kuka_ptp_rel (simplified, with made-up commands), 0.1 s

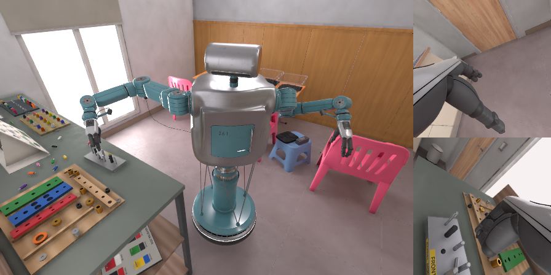R joints 101 142 -95 90 142 -69 -80, 163 -631 105, 24 7 -97, 93 26 25, 0, tips 22 46 81, 17 52 126, 6 44 75. L joints -42 19 88 124 90 -88 -37, 145 540 51, 0 0 -100, -100 0 0, 96, tips 15 12 123, 21 -106 124, 4 -106 125. Torso joints 217. Base. Camera 951 -137 676, -83 2 -56, 3 100 -1

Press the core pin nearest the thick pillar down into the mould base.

R: PTP_REL {A1 0.66, A2 -0.05, A3 -1.00, A4 -0.32, A5 -0.28, A6 0.21, A7 -0.63}
